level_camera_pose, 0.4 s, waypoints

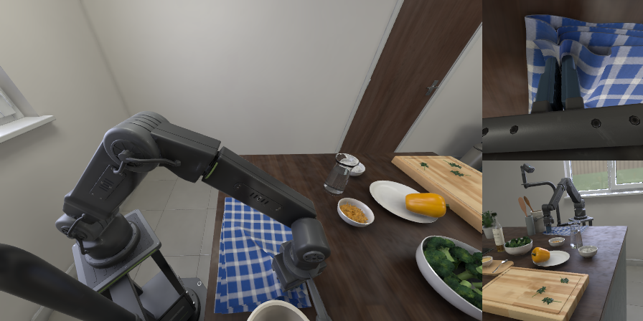R 122 467 145, 0 100 0, -94 0 -34, 4. Camera 492, 0 59 81, 100 0 0
R531617286500600500406500466004

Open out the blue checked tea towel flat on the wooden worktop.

R531612289500599489405497468000
